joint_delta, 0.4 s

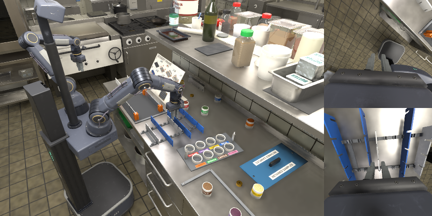R joints 37 34 23 89 -38 58 106, 478 -396 105, 0 1 -100, -97 25 0, 18. L joints -19 -18 -39 116 -31 74 6, 260 399 250, 0 0 -100, 30 -96 0, 18. Torso joints 579. Base. Camera -381 -1156 1009, 57 58 -59, 71 -70 0

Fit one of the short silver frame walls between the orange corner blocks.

R499534478511482454512500 B500500500
